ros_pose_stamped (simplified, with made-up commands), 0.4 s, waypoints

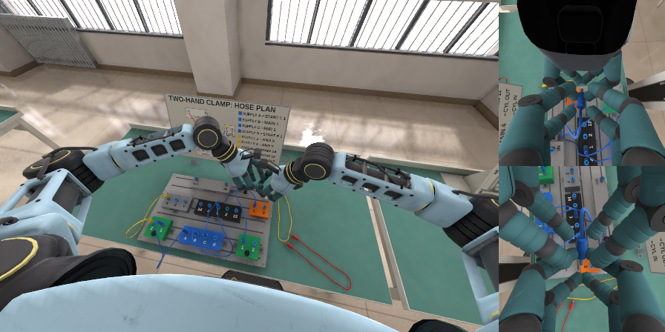R 397 14 273, 5 50 -87, 100 -9 0, 6, tips 19 -11 130, 19 11 130, -19 5 130, -19 -5 130. L 398 43 309, -4 -58 -82, -100 6 0, 14, tips 18 15 131, 19 -15 131, -19 -15 131, -19 15 131. Base. Camera 126 14 766, 58 11 -81, 18 -98 0
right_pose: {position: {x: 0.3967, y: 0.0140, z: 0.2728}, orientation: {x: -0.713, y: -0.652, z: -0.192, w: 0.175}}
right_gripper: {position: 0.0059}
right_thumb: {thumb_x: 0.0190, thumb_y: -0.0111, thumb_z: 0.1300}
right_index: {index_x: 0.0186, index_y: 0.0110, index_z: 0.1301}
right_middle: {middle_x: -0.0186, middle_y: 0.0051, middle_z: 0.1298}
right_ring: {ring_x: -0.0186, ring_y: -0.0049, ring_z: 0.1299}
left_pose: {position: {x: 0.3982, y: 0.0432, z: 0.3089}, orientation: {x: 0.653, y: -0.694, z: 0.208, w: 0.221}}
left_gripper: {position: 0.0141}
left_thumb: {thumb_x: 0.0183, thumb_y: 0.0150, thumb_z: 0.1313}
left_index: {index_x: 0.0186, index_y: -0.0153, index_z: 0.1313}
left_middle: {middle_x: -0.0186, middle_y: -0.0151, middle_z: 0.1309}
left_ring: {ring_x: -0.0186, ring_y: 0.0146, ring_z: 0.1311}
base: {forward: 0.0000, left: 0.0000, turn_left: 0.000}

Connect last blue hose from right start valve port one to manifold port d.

right_pose: {position: {x: 0.3969, y: 0.0137, z: 0.2727}, orientation: {x: -0.713, y: -0.652, z: -0.192, w: 0.175}}
right_gripper: {position: 0.0000}
right_thumb: {thumb_x: 0.0192, thumb_y: 0.0049, thumb_z: 0.1221}
right_index: {index_x: 0.0176, index_y: -0.0150, index_z: 0.1151}
right_middle: {middle_x: -0.0186, middle_y: -0.0185, middle_z: 0.1142}
right_ring: {ring_x: -0.0186, ring_y: 0.0190, ring_z: 0.1143}
left_pose: {position: {x: 0.3981, y: 0.0430, z: 0.3090}, orientation: {x: 0.653, y: -0.694, z: 0.208, w: 0.221}}
left_gripper: {position: 0.0006}
left_thumb: {thumb_x: 0.0183, thumb_y: 0.0065, thumb_z: 0.1314}
left_index: {index_x: 0.0186, index_y: -0.0080, index_z: 0.1313}
left_middle: {middle_x: -0.0186, middle_y: -0.0087, middle_z: 0.1310}
left_ring: {ring_x: -0.0186, ring_y: 0.0078, ring_z: 0.1312}
base: {forward: 0.0001, left: 0.0001, turn_left: 0.000}
